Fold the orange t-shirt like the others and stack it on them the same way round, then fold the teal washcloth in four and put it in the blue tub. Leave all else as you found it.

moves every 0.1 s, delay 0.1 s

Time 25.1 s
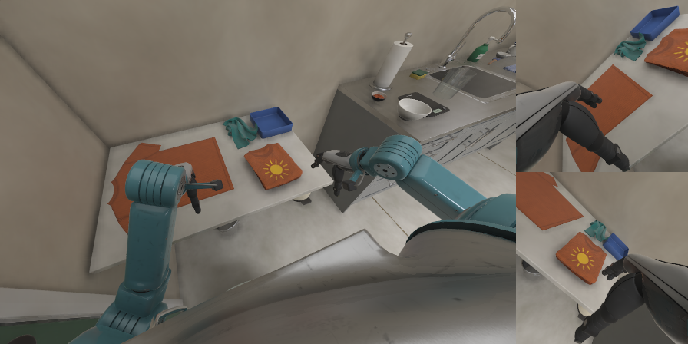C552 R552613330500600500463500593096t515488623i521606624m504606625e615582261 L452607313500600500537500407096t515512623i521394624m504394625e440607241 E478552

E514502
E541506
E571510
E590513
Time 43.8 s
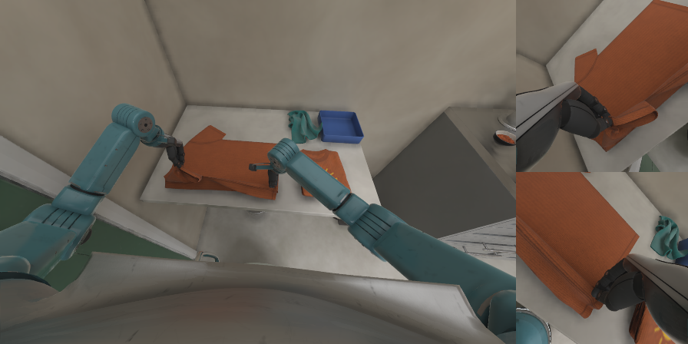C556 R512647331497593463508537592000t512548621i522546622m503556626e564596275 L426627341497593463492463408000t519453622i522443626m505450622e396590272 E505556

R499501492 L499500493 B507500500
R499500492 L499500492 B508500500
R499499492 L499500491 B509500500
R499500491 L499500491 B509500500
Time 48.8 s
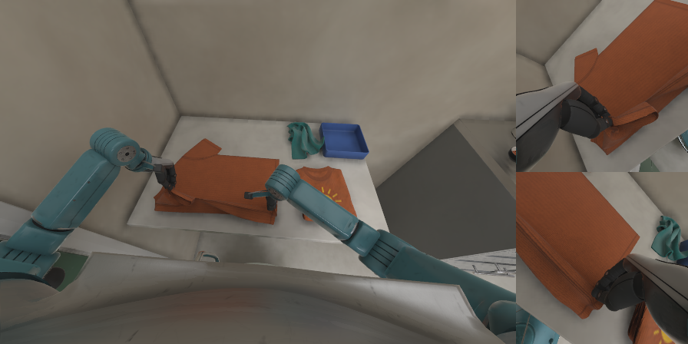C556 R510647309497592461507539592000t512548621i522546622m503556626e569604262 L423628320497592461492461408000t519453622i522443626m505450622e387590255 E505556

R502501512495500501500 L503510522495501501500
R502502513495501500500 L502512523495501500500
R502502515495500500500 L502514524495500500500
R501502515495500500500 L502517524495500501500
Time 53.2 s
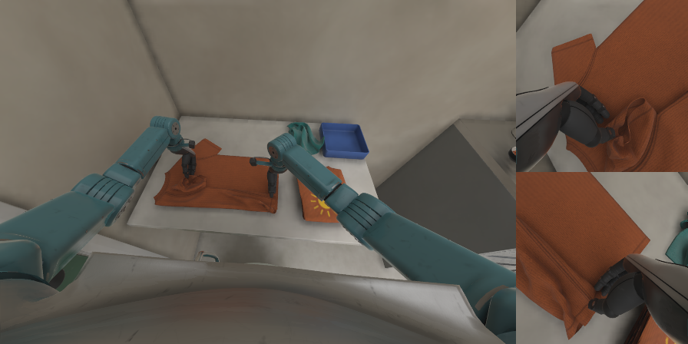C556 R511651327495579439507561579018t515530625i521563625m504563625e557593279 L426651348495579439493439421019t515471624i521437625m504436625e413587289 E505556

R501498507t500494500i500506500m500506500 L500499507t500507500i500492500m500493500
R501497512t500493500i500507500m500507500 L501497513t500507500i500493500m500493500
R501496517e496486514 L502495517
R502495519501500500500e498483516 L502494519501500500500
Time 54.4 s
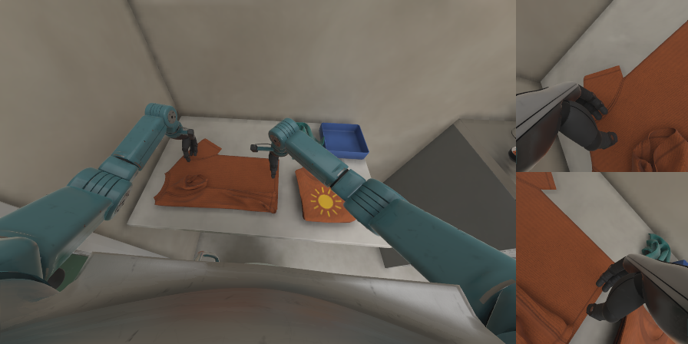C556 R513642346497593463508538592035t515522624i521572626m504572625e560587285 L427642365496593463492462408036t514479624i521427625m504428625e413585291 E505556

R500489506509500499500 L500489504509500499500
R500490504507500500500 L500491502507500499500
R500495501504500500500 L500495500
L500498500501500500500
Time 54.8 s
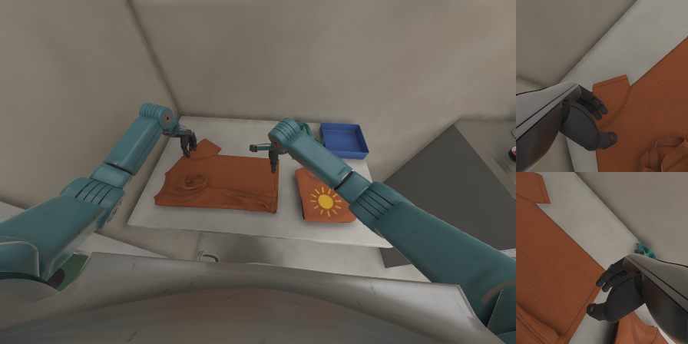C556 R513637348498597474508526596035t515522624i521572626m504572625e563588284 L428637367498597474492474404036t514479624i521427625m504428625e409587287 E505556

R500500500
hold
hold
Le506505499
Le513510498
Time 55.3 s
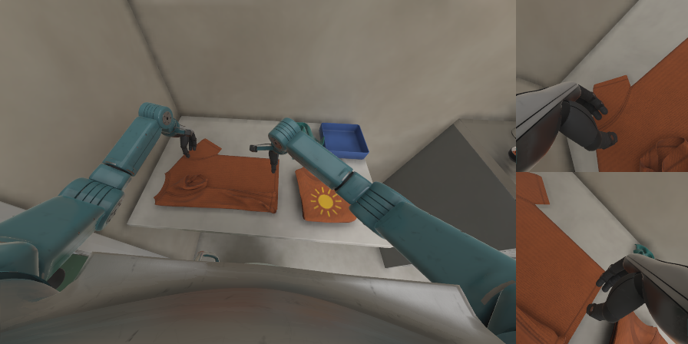C556 R513637348498597474508526596035t515522624i521572626m504572625e563588284 L428637367498597474492474404036t514479624i521427625m504428625e410588286 E505556

L500500500500500500500e518511497
Le519510498
Le518508499
L500501499
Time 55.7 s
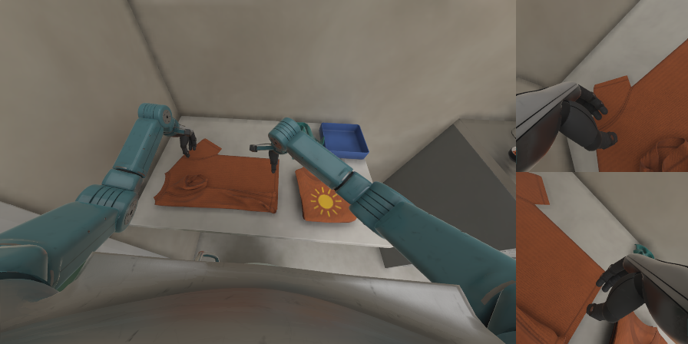C556 R513637348498597474508526596035t515522624i521572626m504572625e563588284 L428637367498597474492474404036t514479624i521427625m504428625e417592286 E505556

hold
hold
hold
R500501493 L501500492501498500500
R499501486501500500500 L501500482501495500500
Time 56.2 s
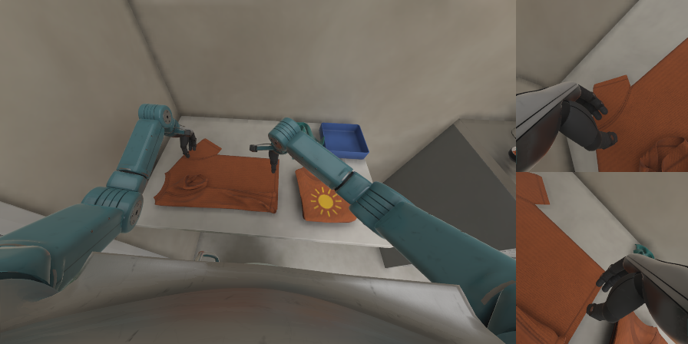C556 R513637348498597474508526596035t515522624i521572626m504572625e563589283 L428637367498597474492474404036t514479624i521427625m504428625e417593284 E505556

R498501479502500500500 L501501474501493500500
R497502477502500500500 L501501471502492500500
R497505474502500500500 L501503469502491500500
R497506472502500499500 L501504467502491500500e500518467
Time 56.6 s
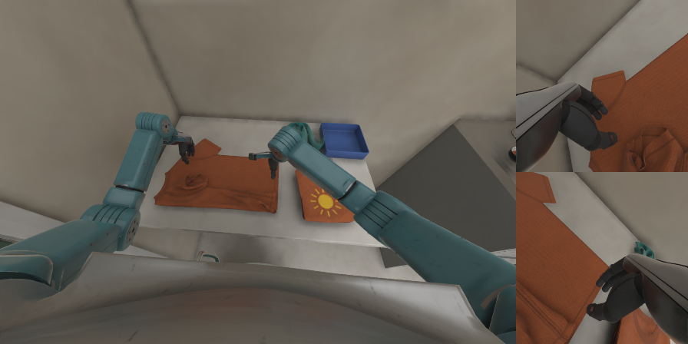C556 R512638341498597477508524597035t515522624i521572626m504572625e566592279 L428637357500597477501477403036t515479624i521427625m504428625e416599276 E505556

R497507470503500499500 L500504466502490500500
R497508470503500500500e510510484 L500505465502489501500
R498509470502500500500 L499506465502489501500
R497510470502500500500 L499508466502490500500
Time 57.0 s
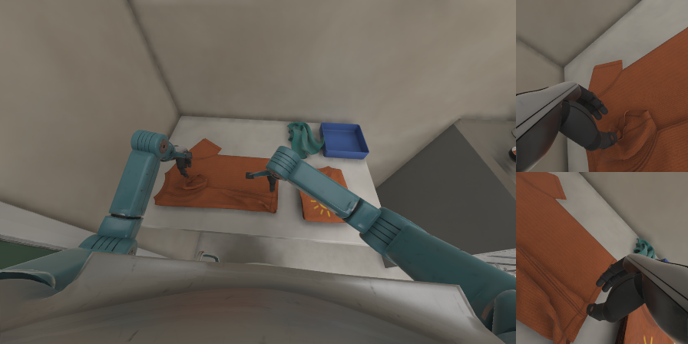C556 R511641328498598481508519598035t515522624i521572626m504572625e570597272 L428639343503598481515480403036t514479624i521427625m504428625e415606261 E505556

R497511470 L498511467502493500500
R497512471 L497514468
R499514477 L498517475500499500500
R499515486 L498519483
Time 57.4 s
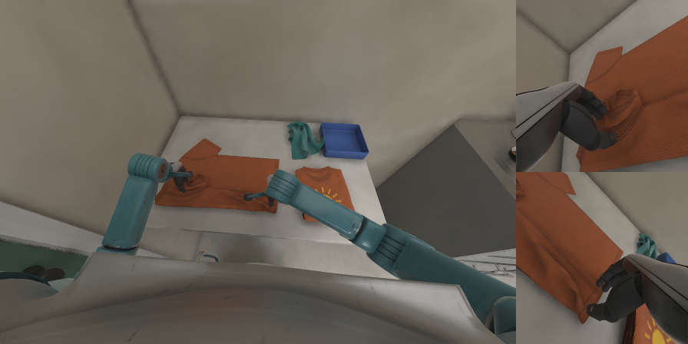C556 R510645316498599483508517598035t515522624i521572626m504572625e573602264 L428644329504599484525483405036t515479624i521427625m504428625e415609244 E505556

R499516494 L500520492
R500516499 L500519498
R500510505 L501512505
R500504509 L501504511
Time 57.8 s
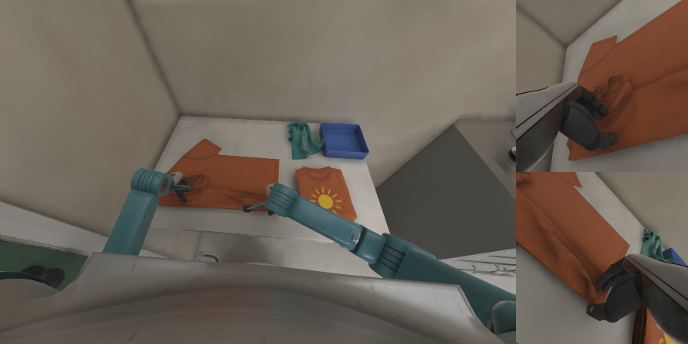C556 R510652312499598483509517598035t515522624i521572626m504572625e573604260 L427652324505599484526483405036t514479624i521427625m504428625e416610238 E505556

R501500513 L501500516
R501500514 L501500517
R502500516e499495511 L502500519
R502501517 L502500520
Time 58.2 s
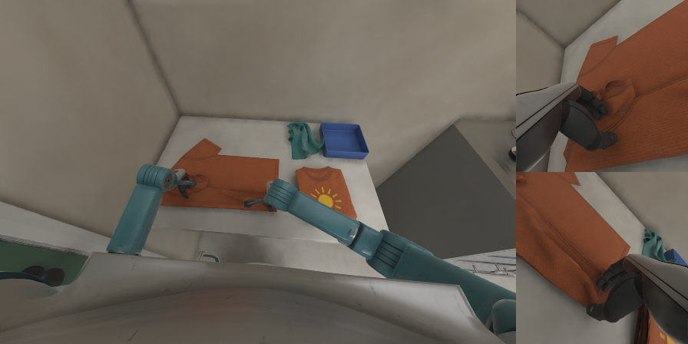C556 R510653317498598483508517598035t515522624i521572626m504572625e572602264 L428653331505599484526483405036t514479624i521428625m504428625e417610246 E505556

R502500518 L502500522
R501500518 L502500523
R501500520 L502500524
R502500521 L502500525
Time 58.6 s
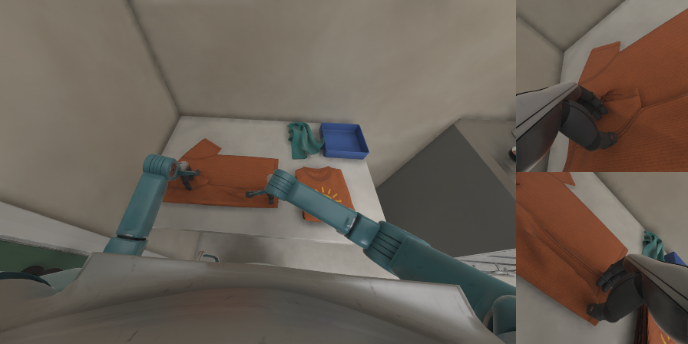C556 R511653324498598482508518598035t515522624i521572626m504572625e571601267 L428653339505599483526483405036t514479624i521428625m504428625e419609253 E505556

R502500521 L502500526
R502500519 L502500524
R501500512 L501500515
L500500505500500500500
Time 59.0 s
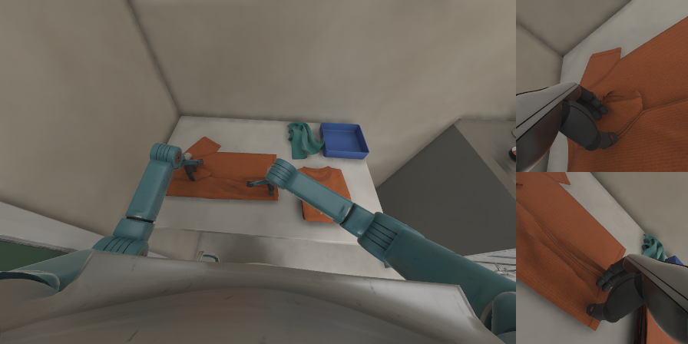C556 R512653333498598483508518598035t515522624i521572626m504572625e568598272 L429653351505598483526483405036t514479624i521428625m504428625e422606264 E505556

hold
hold
hold
hold
hold
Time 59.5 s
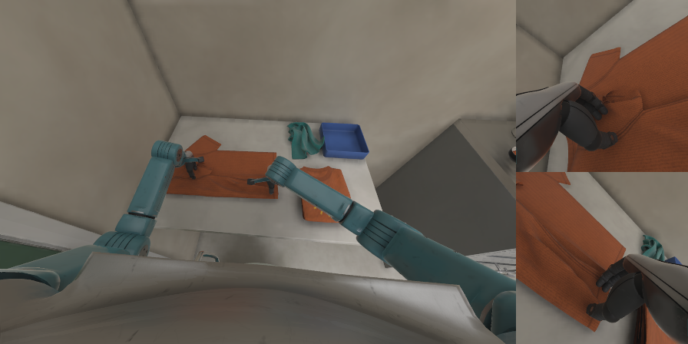C556 R512653334498598483508517598035t515522624i521572626m504572625e568598272 L429653351505598483526483405036t514479624i521428625m504428625e422606264 E505556

hold
R499495500503500500500 L500495499502500501500
R498490499505500499500 L500490498505500502500
R497489499507500499500 L500490495507500502500
R494492500509500499500 L501492492509500502500
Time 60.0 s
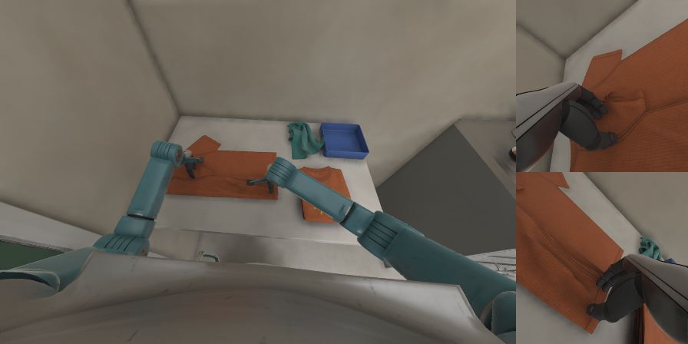C556 R511651334499599486509514599035t515522624i521572626m504572625e568598271 L429651351503599487526486404036t514479624i521428625m504428625e421607262 E505556

R489495502510500499500 L500495488510500502500
R484497504511500499500 L501497485510500503500
R482498505511500499500e489501500 L501499484510500503500
R482500504511500500500 L502500484510500503500
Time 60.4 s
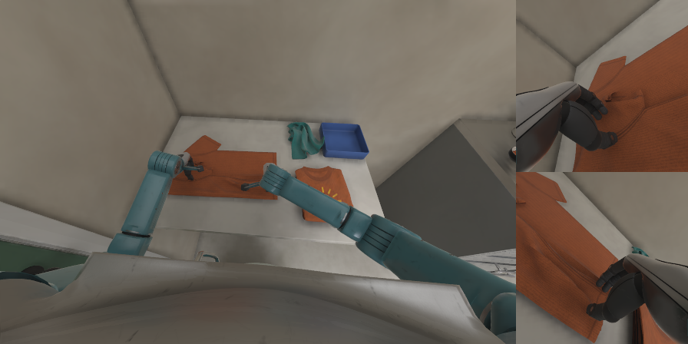C556 R507648335500600501509499600035t515522624i521572626m504572625e567600270 L429648347500600501526501403036t514479624i521428625m504428625e420609252 E505556

R486502503509500500500 L501502487508500502500
R491506501505500500500 L500506491506500501500
R495511501502500500500 L500511495
R497514501 L500514497
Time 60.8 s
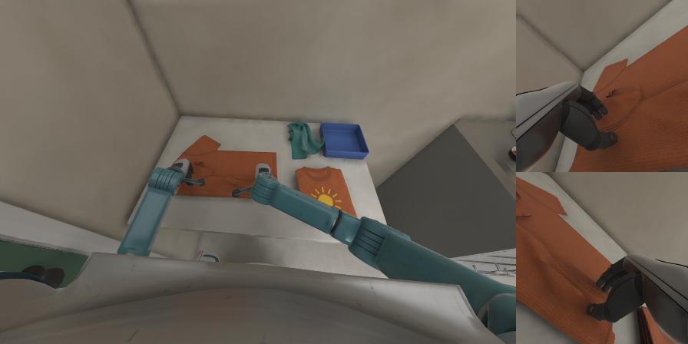C556 R501649337501599513509487599035t515522624i521572626m504572625e562600269 L430649342497599513526513404036t514479624i521428625m504428625e420611241 E505556

R498510497 L500511496
R499503494 L499504494
R500500492 L499500492
R500500490 L499500490
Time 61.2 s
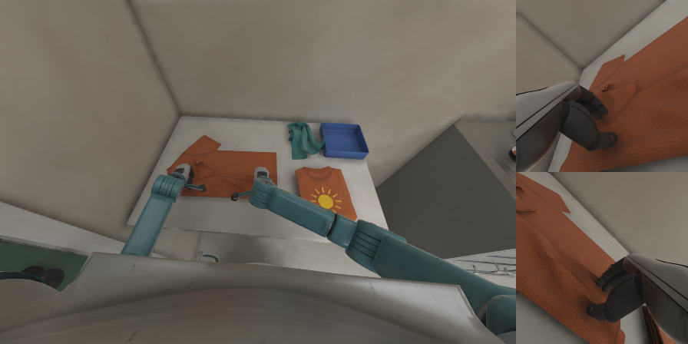C556 R500653336501599514509486599035t515522624i521572626m504572625e561602267 L430653339497599514526514404036t515479624i521428625m504428625e421611238 E505556

R499501489 L499500489
R499500488 L499500488
R499500488 L499500488
R499501487 L499500488
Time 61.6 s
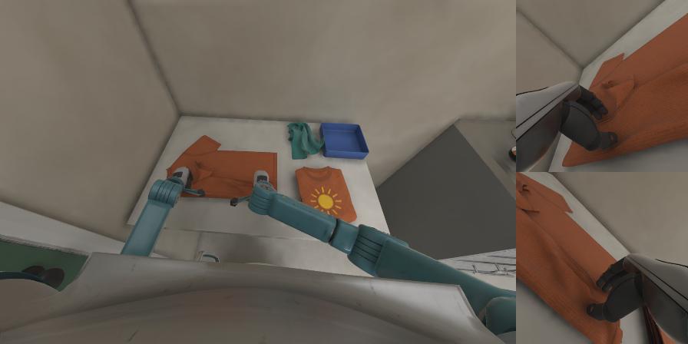C556 R500653331501599514509486599035t515522624i521572626m504572625e562603264 L429653335497599513526514404036t515479624i521428625m504428625e420611233 E505556

R499500488e503502496 L499500488
R500500488e504501497 L499500488
R499500489t500499500 L499500489
R499500490 L499500489
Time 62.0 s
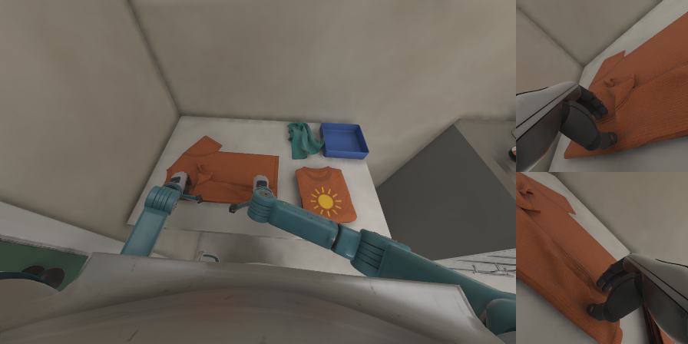C556 R499653326501599514509486599035t515522624i521572626m504572625e563604263 L429653330496599514526514404036t515479624i521428625m504428625e419610229 E505556

R499500491 L499500491
R499501493 L499501493
hold
R500500499 L500500499
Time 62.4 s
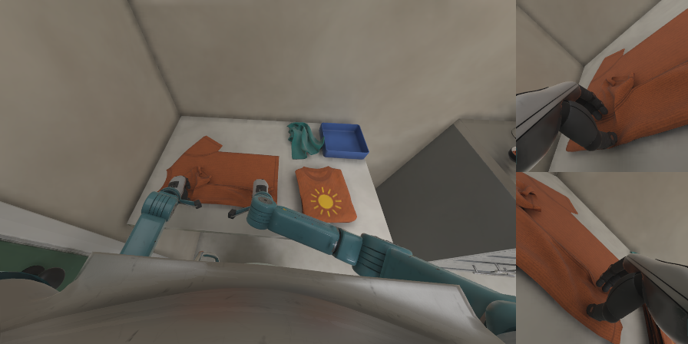C556 R499653323501599513509487599035t515521624i521572626m504572625e564605261 L428653326497599513526514404036t515479624i521428625m504428625e419609225 E505556

hold
hold
hold
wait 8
R500498496 L500495497
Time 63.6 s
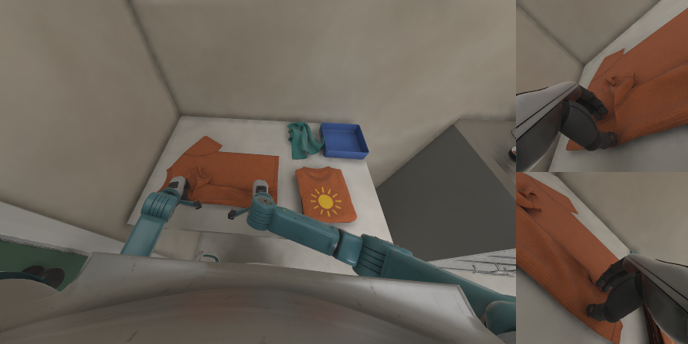C556 R499653322501599513509487599035t515521624i521572626m504572625e564605261 L428653326497599513526514404036t515479624i521428625m504428625e419609225 E505556

R500496493 L500490494
R500490494 L499485496
R500484498 L500482501
R500483503 L500481509499500500500
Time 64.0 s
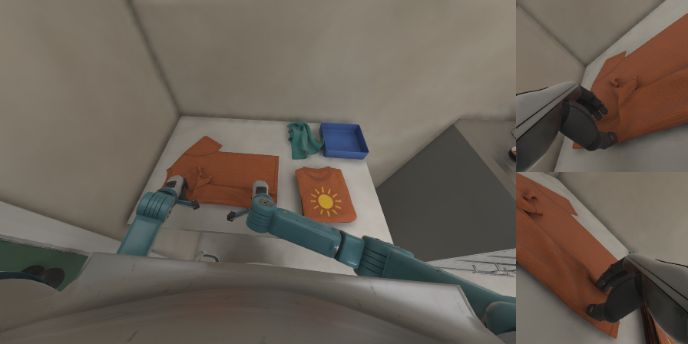C556 R499649320501599514509486599036t515521624i521572626m504572625e565605261 L428647325497599513526514404036t515479624i521428625m504428625e418609224 E505556

R502484506499500500500t500501500i500499500 L500483515497500500500t501503500i500498500m500497500e494502523
R504483512498500500500t501505499i500496499m500498499 L501484524497500499500i500497500
R506483518497500500500t500502500i500498500m500498500 L501486531497500499500
R507485524497500500500t500503500i500498500e502489518 L501488536497500499500t500501500
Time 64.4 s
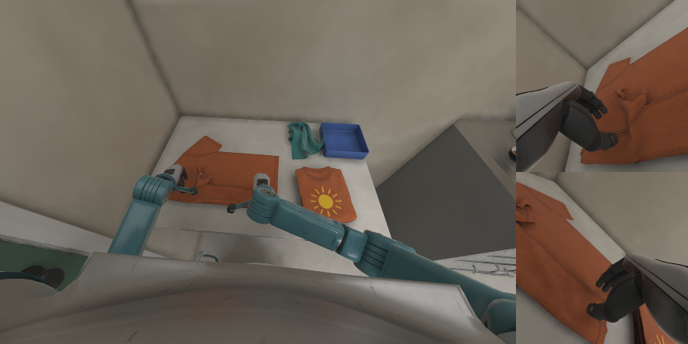C556 R501642325501599511509489599031t515524624i521569625m504571625e565603264 L429641334497600510526510404041t515481624i521425625m504425625e417610237 E505556

R509488527497500500500t500499500i500501500 L501492537497500499500
R510493527497500500500t500499500 L502496536498500499500
R510497525497500500500 L502499533498500500500
R510499523498500500500 L502499532498500500500
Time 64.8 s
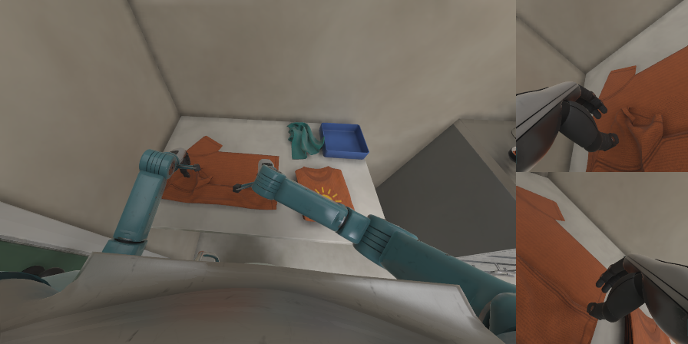C556 R504639334501600507509493599031t515524624i521570625m504570625e566600270 L429639347498600506526506404042t515481624i521425625m504425625e418609250 E505556

R511499523498500501500 L501499533
R512500522498500501500 L501500532499500499500
R512500522498500500500 L501500531499500499500
R511500521 L502500529499500499500
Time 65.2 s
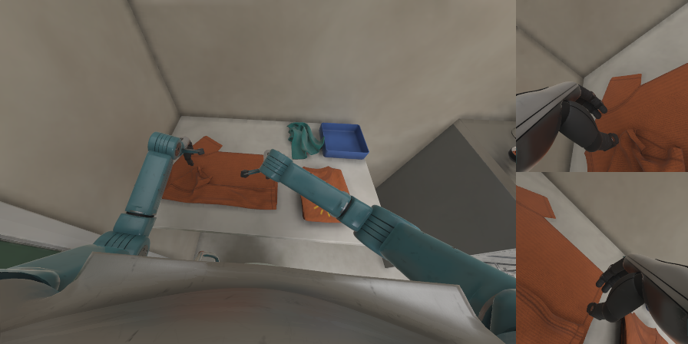C556 R509639344500600503509497600032t515523624i521570625m504570625e566597274 L430639361499600503526503404042t515481624i521425625m504425625e421606264 E505556

R510499519499500500500 L502500528499500500500
R511500517498500500500 L501500526499500500500
R510500516 L501499523499500500500
R509500514499500500500 L501499520
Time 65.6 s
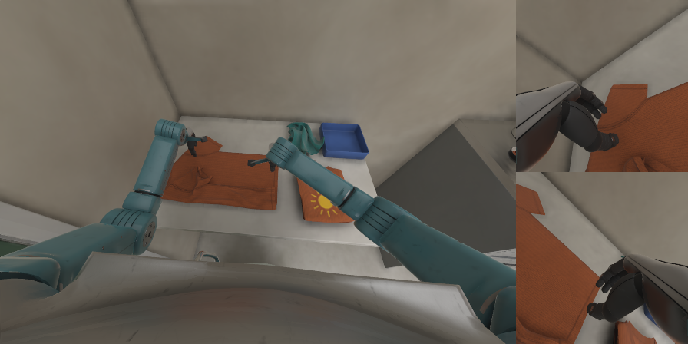C556 R514639353500600501508499600032t515523624i521570625m504570625e566593278 L430638374500600501526501404042t515481624i521425625m504425625e425600278 E505556

R507499512 L501500517499500500500
R504500507 L500500510
hold
R500500500 L500500500
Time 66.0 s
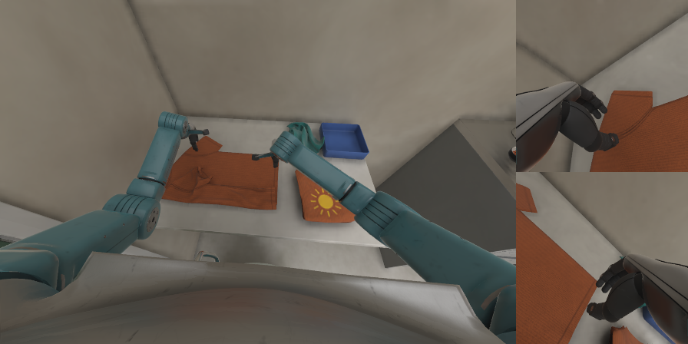C556 R516639356500600500509500600032t515523624i521570625m504570625e566592280 L431638378500600500526500404042t515481624i521425625m504425625e426597283 E505556

hold
B501500500
B509500499
B521500498
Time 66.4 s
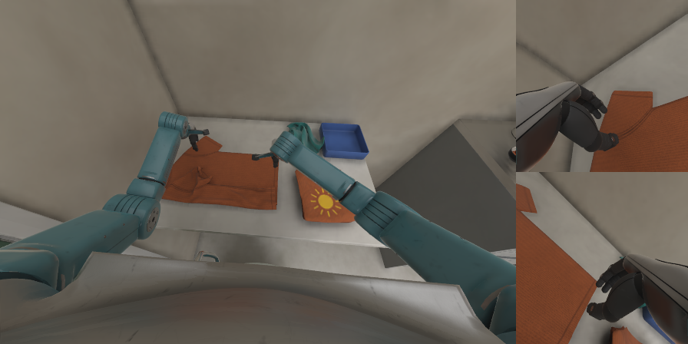C556 R516638356500600500509499600032t515523624i521570625m504570625e566592280 L431638378500600500526500404042t515481624i521425625m504425625e426597283 E505556

B528501498
B524501498
B512500499
hold
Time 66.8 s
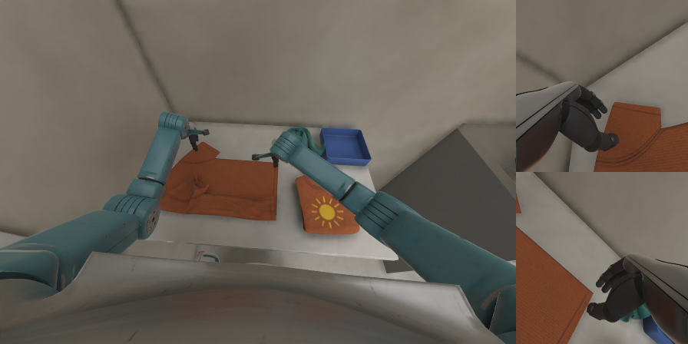C556 R516639355500600500509500600032t515523624i521570625m504570625e566591277 L431639378500600499526499404042t515481624i521425625m504425625e426597281 E505556

hold
hold
hold
hold
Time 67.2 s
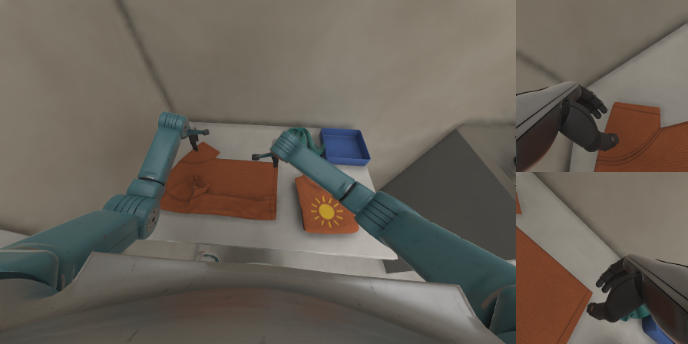C556 R516639356500600500509500600032t515523624i521570625m504570625e566592279 L431639378500600500526500404042t515481624i521425625m504425625e427597283 E505556

hold
hold
R500499501
Re502506502 L500499500e499507501
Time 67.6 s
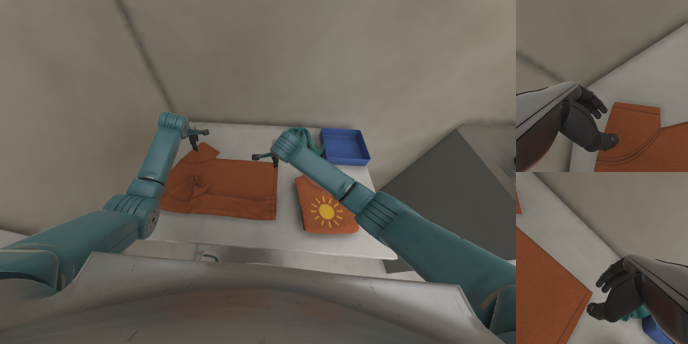C556 R516638356500600500509500600032t515523624i521570625m504570625e566592280 L431638378500600500526500404042t515481624i521425625m504425625e426597283 E505556

Re503511503 Le498512502
Re504514504 Le498516503
Re504514506 Le498516504
Re503516506 Le498518504
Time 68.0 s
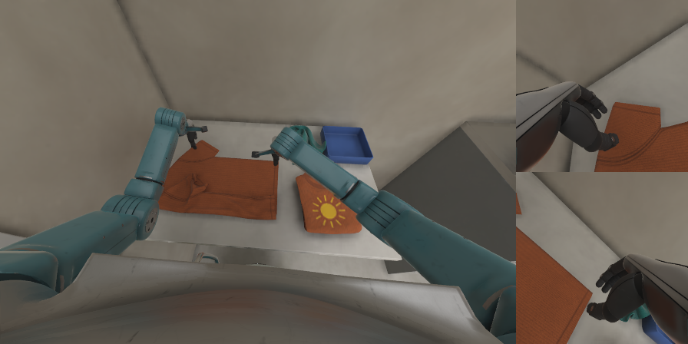C556 R516633355500600500508499600032t515523624i521570625m504570625e567590280 L431633377500600500526500404042t515481624i521425625m504425625e426596282 E505556

Re503517507 Le498518505
Re503516507 Le498518505
R500500500e502514507 Le498516505
Re501512505 L500500501e499513505
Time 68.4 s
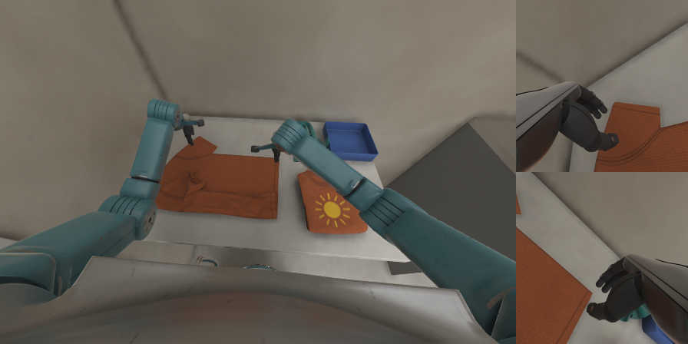C556 R515625353500600501509499600032t515523624i521570625m504570625e568589280 L430625375500600500526500403042t515481624i521425625m504425625e425595282 E505556

R500500500e501509504 Le499510504
R500501500e500506503 L500501500
hold
hold
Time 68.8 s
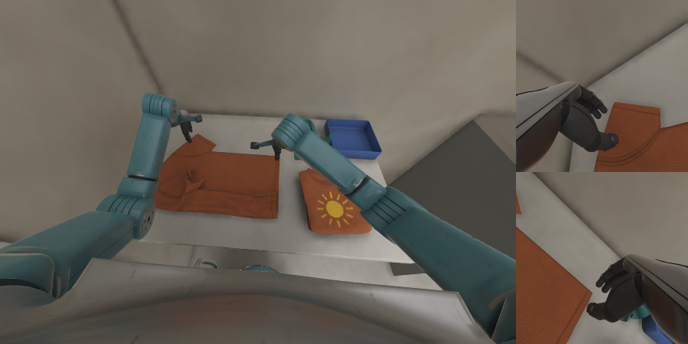C556 R515621352500600500509500600032t515523624i521570625m504570625e569589281 L430621374500600500526500404042t515481624i521425625m504425625e424596282 E505556

L500501501
R499504504499500500500 L500503508499500500500
R499508509498500500500 L500504516
R499511513497500500500 L500507522498500499500
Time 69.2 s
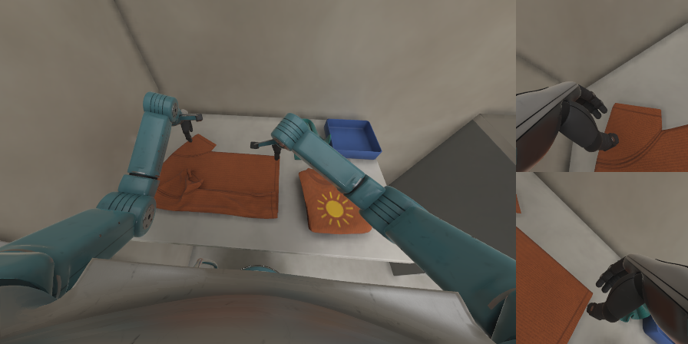C556 R515622353500600500509500600032t515523624i521570625m504570625e568589281 L430621376500600499526499404042t515481624i521425625m504425625e425595284 E505556

R499513513497500501500 L500511524498500499500
R499515512497499501500 L501514523498500499500
R499517510497499500500 L502517521498500499500
R500518507498500500500 L501518516498500499500
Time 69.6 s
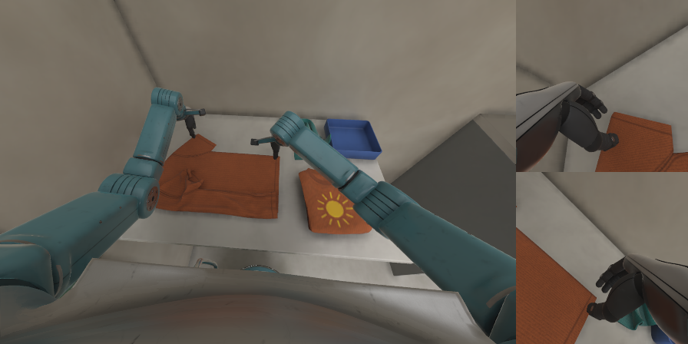C556 R515628358500600495508505600032t515523624i521570625m504570625e565587283 L431626386501600496526495404042t515481624i521425625m504425625e427588292 E505556

R500518505 L500519511
R501517502 L501519507
R501514501500500500500 L501517504
R500509500 L500511502
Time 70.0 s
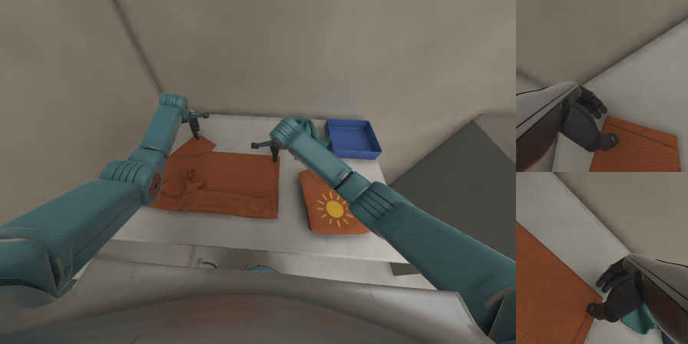C556 R515635359500600493508507599032t515523624i521570625m504570625e562587283 L431634390502600494526494404042t515481624i521425625m504425625e430582297 E505556

R500505500 L499507501
R500503500 L500504500
R500503500 L500503500
R500503500 L500503500
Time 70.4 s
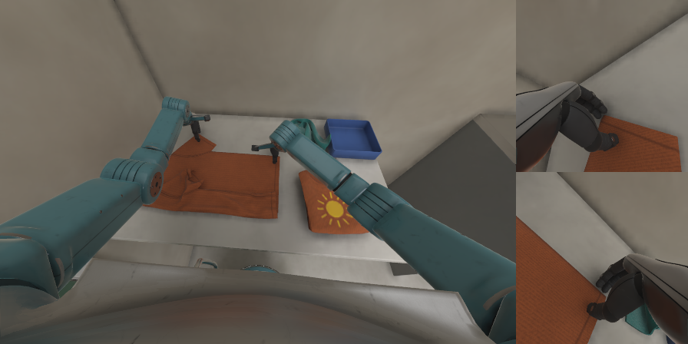C556 R515637360500600493508507599032t515523624i521570625m504570625e562588283 L431637390502600494526494404042t515481624i521425625m504425625e431582297 E505556

R500503500 L500503500
hold
Rm500501500
hold
Ri500501501
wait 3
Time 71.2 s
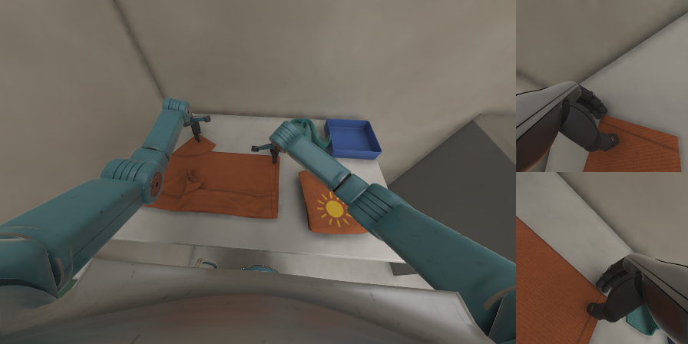C556 R515637360499600494508506599031t515523624i521570626m504571625e561588283 L431638391502600495526495404041t515481624i521425626m504425625e431582298 E505556

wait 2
Li499500501
Ri500502500
hold
R500503499500500500500 L499502499500500500500
R500502499502500500500 L499502499501500501500i500499500
R500502499503500499500 L499502499502500501500
R500502499503500499500t500502500i501500500m500498500 L499502499502500501500t500498500i500502499m500502500
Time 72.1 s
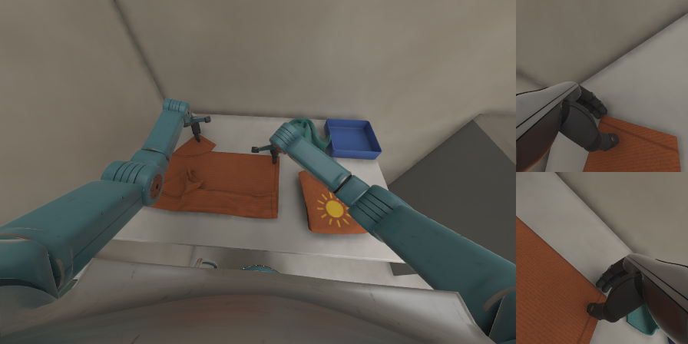C556 R515638360499600496508504600032t515523624i521570625m504571625e562589282 L431638391501600496526496404041t515481624i521425626m504425625e431583297 E505556

Rt500503500i500498500m500499500 L500501499t500496500i500505499m500501500
R500501499t501509498i500494499m500497499 L500501498t500491499i500508499m500503500
R500501498500500500500t502517496i499489497m500495498 L501501498501500500500t501483497i500512498m500505499
R500501498t502524492i499485495m500492497 L500500498t502475493i500517496m500509498
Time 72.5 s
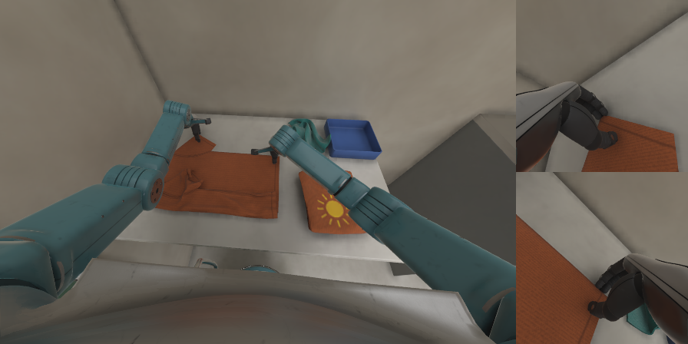C556 R515638359500600498508502600019t516532623i521564624m504567624e563590281 L431638390501600498526498404027t515473624i521433625m504428625e430585295 E505556

R500501498t502522492i500486496m500491498 L500500497t502477492i500515495m500510497
R500500498t502515494i500490497m500493498 L500500497t501486495i500510497m500508498
R500500498t501511496 L501500498t500495499i500505499
R500500498i499490497m500497500 L501500498m500502500
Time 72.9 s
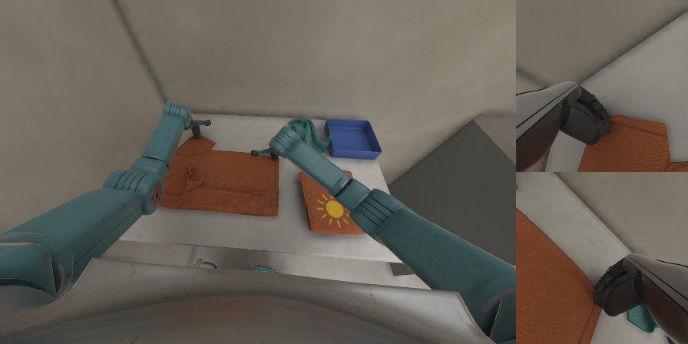C556 R515638358500600498508502600000t517544619i521558623m504559622e563590281 L431638389501600499526499404002t517458619i521443622m504438622e430587293 E505556

R500500498t501510496 L501500497m500502501
R500500497m500497500 L501500497t500494499i499507499m500503501
Rt501510497i500489497m500497500 L501500497
R500501498t501512496i500488497m500496500 Lt501491497i500509497m500504499
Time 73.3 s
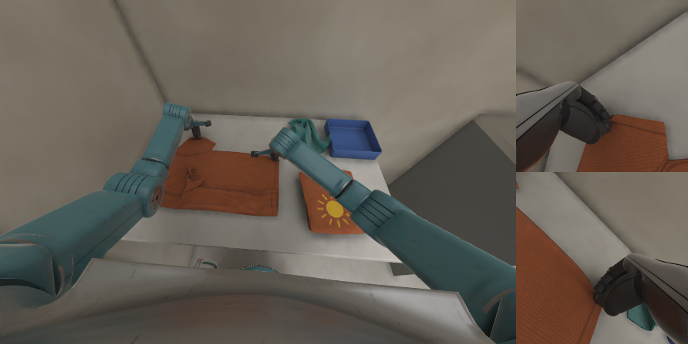C556 R515638357500600498508502600000t516544620i520558623m504557622e563591280 L432638388501600499526499404001t516458621i520444624m504441623e430588292 E505556

R500501498t501514494i500487495m500496499 L500500498t501488496i500511496m500505499
R500501497t502516493i499485494m500495498 L500500497t501487495i500513496
Rt502515494 L501501497t502483493i499515494m500504499
R500500498i499486495m501496499 L501501498t501484493m500504499
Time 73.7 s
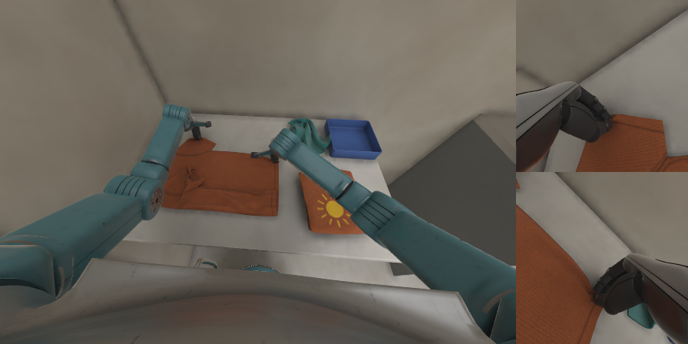C556 R515638356500600498508502600000t516544621i521557624m504555623e564591280 L432638387501600499526499404000t516457621i522444625m504445623e430589291 E505556

Rt502514494i499486495 Lt501486494i498514494
Rt501513495 L500500499t501489496i498513496m501502500
Rt502516493i499485494m500495498 Lt501487495i499514495m501503499
Rt503521490i499482492m500494497 Lt503480491i499519492m501505498
